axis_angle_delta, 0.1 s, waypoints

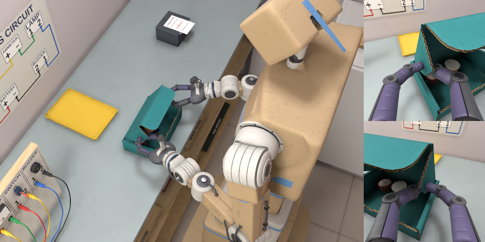R 428 -75 111, 87 40 -28, 42 -91 0, 0, tips 0 -7 145, 0 9 144. L 423 120 112, 89 -35 -28, -37 -93 -1, 0, tips 0 8 145, 0 -7 144. Base. Camera -65 800 1383, 25 -52 -82, -90 -44 0

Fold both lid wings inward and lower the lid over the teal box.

right position: -1.1 -0.3 -3.0; rotation: 0.43 -0.88 0.21 6.0; thumb: 0.0 1.4 -0.8; index: 0.0 -1.8 -0.8
left position: -1.1 0.1 -3.1; rotation: -0.40 -0.89 -0.20 5.9; thumb: 0.0 -1.3 -0.7; index: 0.0 1.8 -0.9
base: 0.0 0.0 -0.1
